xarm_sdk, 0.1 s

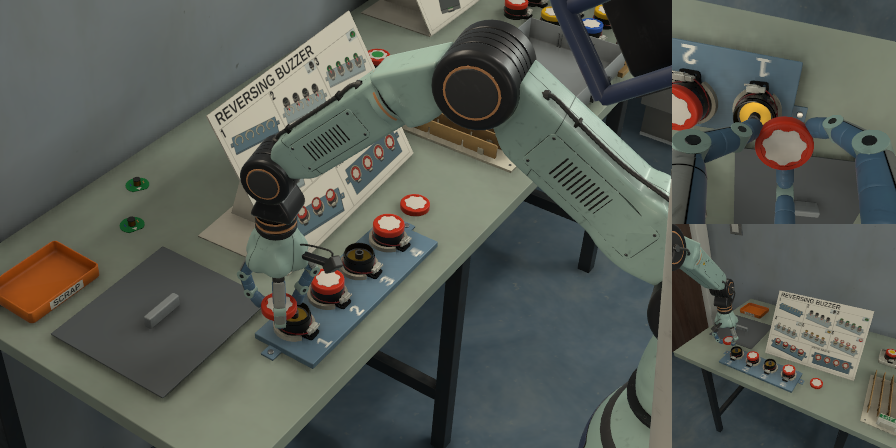R 537 122 886, 0 0 -100, 34 94 0, 46, tips 0 -31 145, 27 15 146, -26 17 146. Base. Camera -231 1038 1996, 46 -63 -62, -81 -59 1
arm.set_servo_cartesian([536.6, 122.5, 886.0, -180.0, 0.1, 160.3])
arm.set_gripper_position(276)
arm.move_thumb(0.0, -30.6, 145.4)
arm.move_index(27.3, 15.2, 146.1)
arm.move_middle(-26.5, 16.7, 145.7)
base.move(0.0, 0.0, 0.0)

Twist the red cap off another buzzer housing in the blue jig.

arm.set_servo_cartesian([536.4, 171.9, 885.0, -180.0, 0.1, 163.3])
arm.set_gripper_position(189)
arm.move_thumb(0.0, 1.2, 129.6)
arm.move_index(-10.7, -5.8, 121.2)
arm.move_middle(9.4, -6.6, 121.6)
